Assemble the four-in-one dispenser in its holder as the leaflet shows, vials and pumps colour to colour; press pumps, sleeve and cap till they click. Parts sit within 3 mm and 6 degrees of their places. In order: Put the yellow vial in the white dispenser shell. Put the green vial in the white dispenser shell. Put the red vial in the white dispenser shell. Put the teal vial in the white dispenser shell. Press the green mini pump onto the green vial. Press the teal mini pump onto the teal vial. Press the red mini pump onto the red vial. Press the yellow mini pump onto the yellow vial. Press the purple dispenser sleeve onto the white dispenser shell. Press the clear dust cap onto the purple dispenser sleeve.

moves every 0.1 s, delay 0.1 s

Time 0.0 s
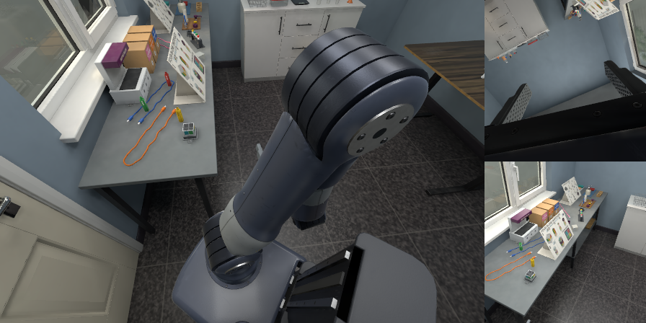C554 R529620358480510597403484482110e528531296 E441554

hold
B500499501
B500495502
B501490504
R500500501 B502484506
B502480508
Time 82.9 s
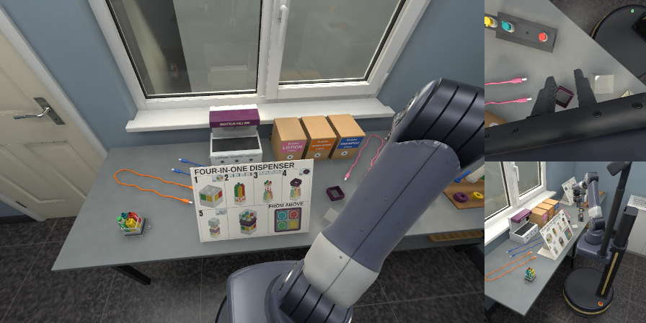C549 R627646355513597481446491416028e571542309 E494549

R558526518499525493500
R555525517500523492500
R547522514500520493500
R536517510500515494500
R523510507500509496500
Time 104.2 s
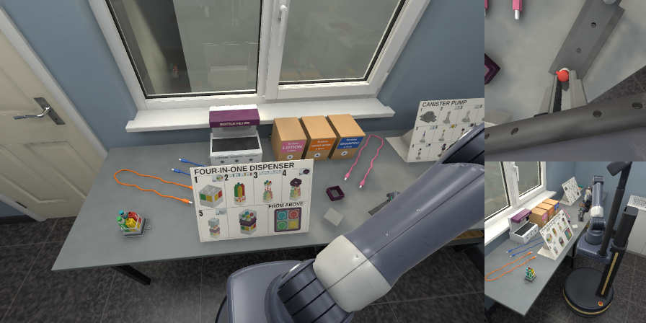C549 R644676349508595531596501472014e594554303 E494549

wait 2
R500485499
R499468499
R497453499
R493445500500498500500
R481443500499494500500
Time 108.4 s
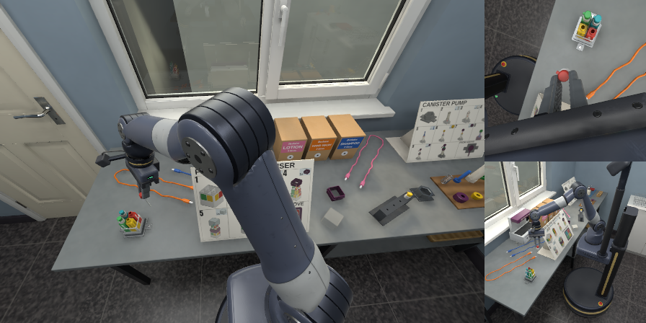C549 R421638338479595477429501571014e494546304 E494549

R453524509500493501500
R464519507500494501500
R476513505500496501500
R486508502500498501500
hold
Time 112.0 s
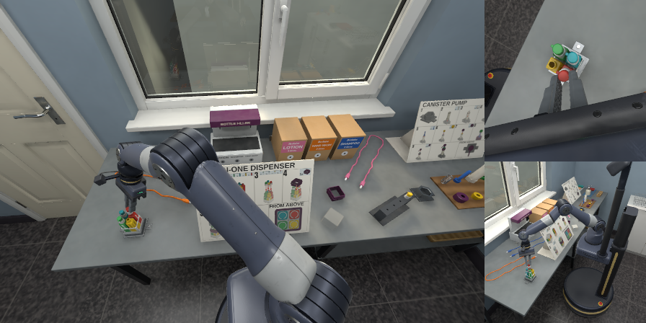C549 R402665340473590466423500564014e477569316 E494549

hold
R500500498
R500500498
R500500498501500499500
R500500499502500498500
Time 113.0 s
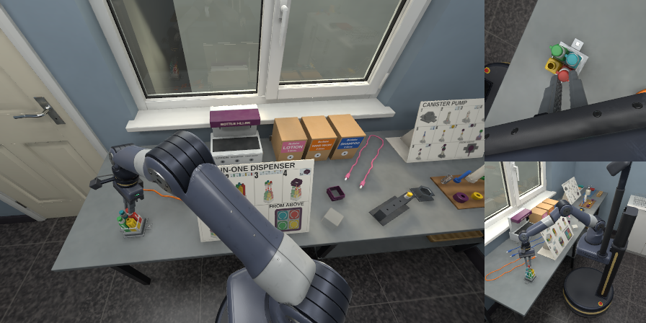C549 R402667340477593472423500564014e476569314 E494549

hold
hold
R501501499502500498500
R501504500504500497500
R501506500503500498500
R501506500501500499500
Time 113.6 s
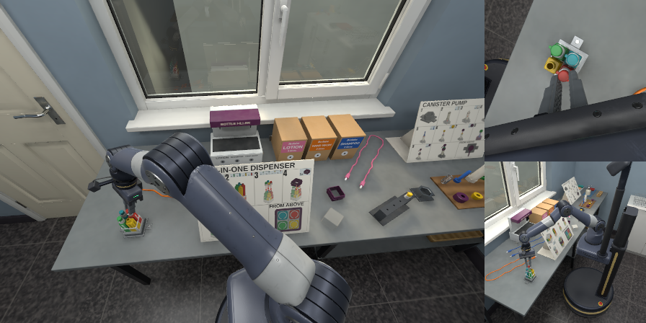C549 R402668340480595475423500564014e475570313 E494549

R501505499
R502507499
hold
hold
hold
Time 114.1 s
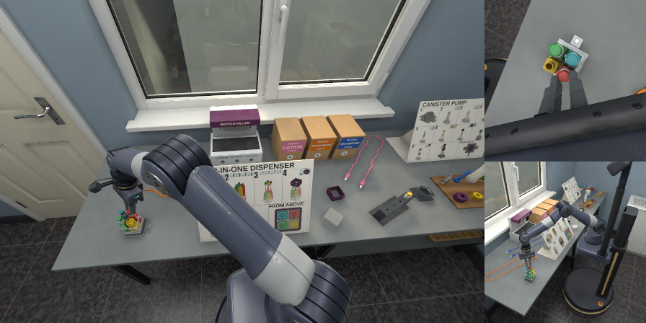C549 R401669340480595475423500564014e474571314 E494549

R501503499500500500510
R502498500500500500507
R504485501
R508471502500501500514
R521463503500507498500
R535461505500513496500
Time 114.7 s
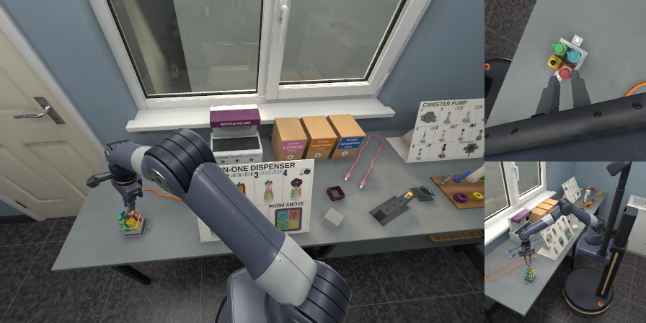C549 R404661340480595475424501565024e477567313 E494549

R545459505501518496500
R551459505501521496500
R553460505500522495500
R552462505500522495500
R553462506500523495500
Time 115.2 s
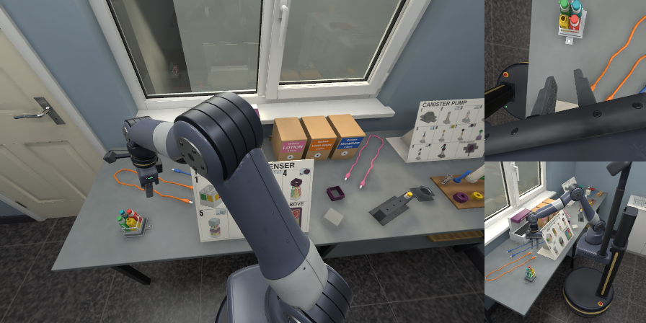C549 R429640344480596483452505588028e496546306 E494549

R553463506500524495500
R555465508500525495500
R556467510500526496500
R558472513500528496500
R560475516500530496500
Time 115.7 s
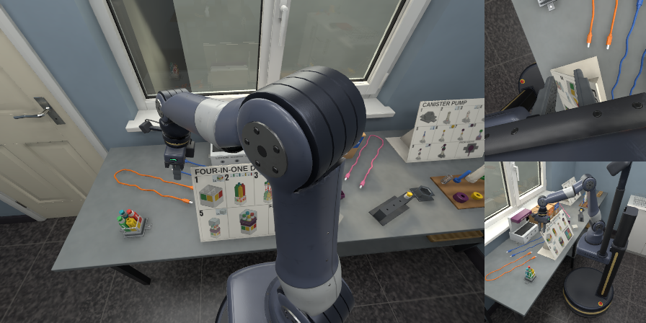C549 R457621349481598493498507600028e517532294 E494549

R560479518500530497500
R560483521500531497500
R560487522499532496500
R560491523500532496500
R559494524500532497500
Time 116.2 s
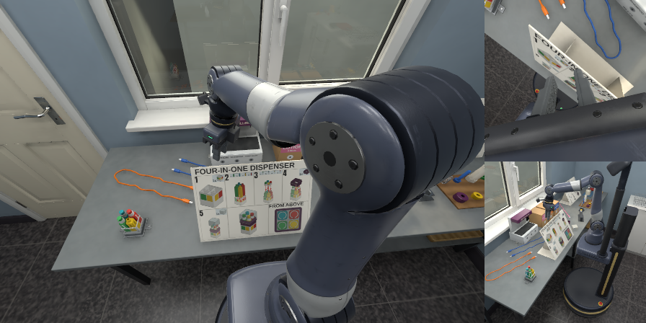C549 R489612360486599502553506585028e531528286 E494549

R558497524500532497500
R559499521500532497500
R561500517501533497500
R561500513501532497500
R562501510500532497500
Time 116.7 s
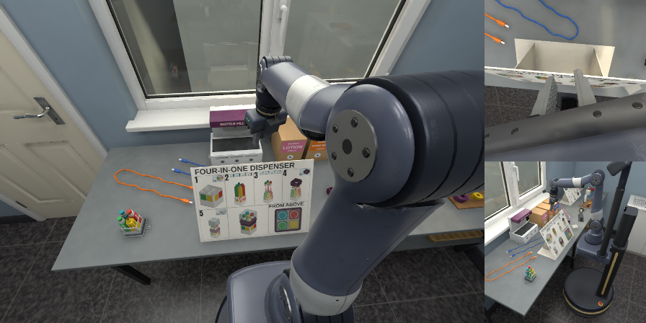C549 R520611371494599509592502540028e536528285 E494549

R563501507500532498500
R563500503501532498500
R564500500501533497500
R562500497501532497500
R563501492501532497500
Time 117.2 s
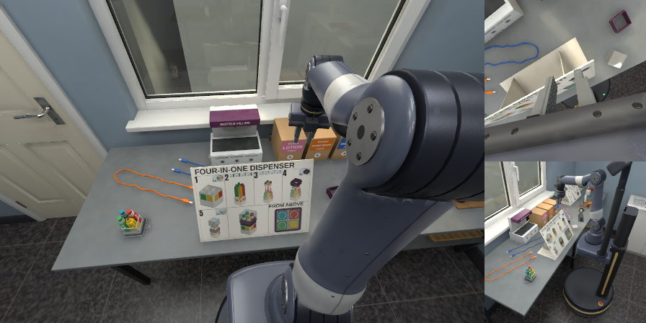C549 R553611373503599510598499481028e540528286 E494549

R563503488500532497500
R562506486500532497500
R563508487501532497500
R563512489501531496500
R563517491501531496500
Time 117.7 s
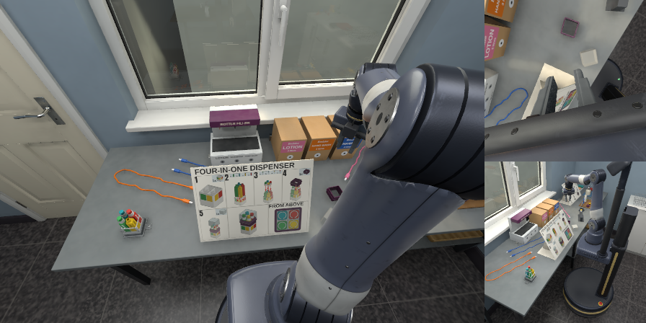C549 R587614367513599506571495429028e546529289 E494549

R563521492501530496500
R562524494501529496500
R559528497501527496500
R557532499501525496500
R555536501502524496500
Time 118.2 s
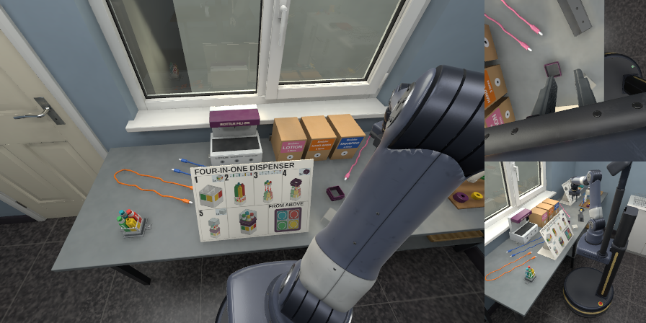C549 R622629364521598498519493402028e563537303 E494549

R554538503502524495500
R553539504502523495500
R553540504502522495500
R551539503502521495500
R548537503502520495500
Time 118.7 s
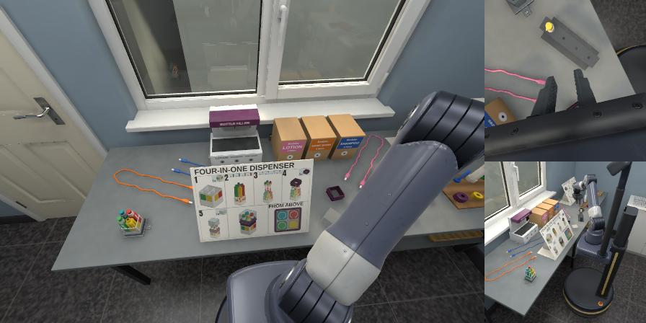C549 R648647365526596491480496402028e579550314 E494549

R541532503501516496500
R533526503501513496500
R522517502501509497500
R512509501501504498500
hold
